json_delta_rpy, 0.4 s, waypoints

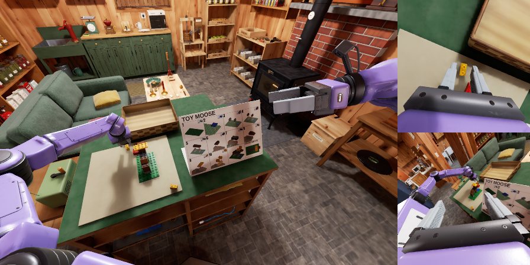R 490 -105 1314, -1 94 -33, 95 -10 -30, 94. L 575 532 909, 26 26 -93, 71 -71 0, 34. Base. Camera 131 18 1522, 70 15 -70, 21 -98 0

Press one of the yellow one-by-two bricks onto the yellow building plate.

{"right": {"position": {"x": -0.4, "y": 0.1, "z": 0.8}}, "left": {"position": {"x": 0.0, "y": 0.0, "z": -8.0}, "rotation": {"roll": 0.0, "pitch": -0.1, "yaw": -0.4}}, "base": {"forward": -0.2, "left": 0.0, "turn_left": 0.0}}
